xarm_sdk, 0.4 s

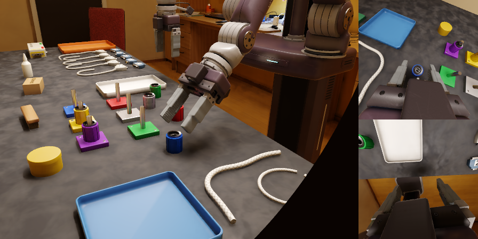R 395 -197 104, 0 0 -100, 0 -100 0, 94. L 658 250 70, 75 7 -65, 11 -99 1, 56. Camera 980 721 328, -52 -75 -41, -82 57 0
right.set_servo_cartesian([395.2, -197.4, 104.4, 180.0, 0.1, 0.0])
right.set_gripper_position(850)
left.set_servo_cartesian([657.7, 250.3, 69.6, 178.9, -49.3, 7.1])
left.set_gripper_position(503)

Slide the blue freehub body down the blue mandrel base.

right.set_servo_cartesian([395.3, -197.4, 104.3, 180.0, 0.1, 0.0])
left.set_servo_cartesian([658.6, 247.9, 43.4, 178.9, -49.2, 7.1])
